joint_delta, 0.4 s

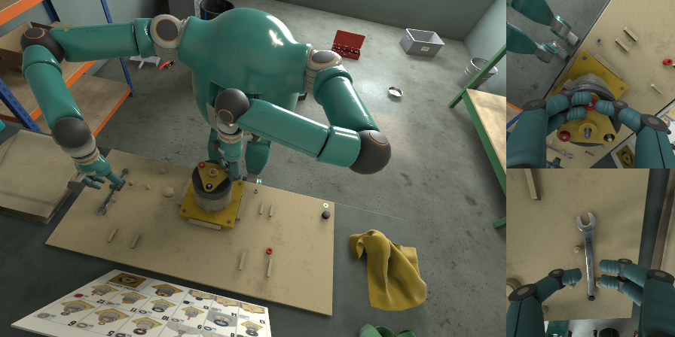R joints 78 80 -62 111 -92 82 -41, 460 -302 54, 0 1 -100, 1 -100 -1, 22, tips 0 -20 130, 12 19 131, -12 19 131. L joints 107 48 -66 121 -81 95 133, 366 44 165, 0 0 -100, 81 59 0, 7, tips 0 15 129, 12 -6 130, -12 -13 131. Torso joints 429. Base. Camera 774 139 766, -59 -4 -81, -23 97 12

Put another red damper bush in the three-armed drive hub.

R500500500500500500500501t500499500i500500500m500500500 L499500499501499499500509t500504500i500494500m500496500 B500500500
